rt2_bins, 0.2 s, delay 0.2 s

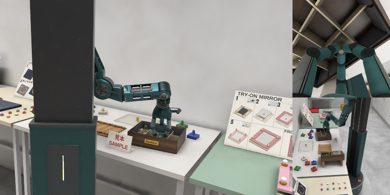R 93 -410 60, -6 2 -100, -97 23 6, 8, tips 0 -12 152, 10 6 153, -11 6 152. Base. Camera -1128 -170 538, 97 -13 -23, -12 -99 6

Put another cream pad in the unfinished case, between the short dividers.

0 128 128 133 128 128 128 232 128 127 128 130 129 128 126 129 128 128 128 128
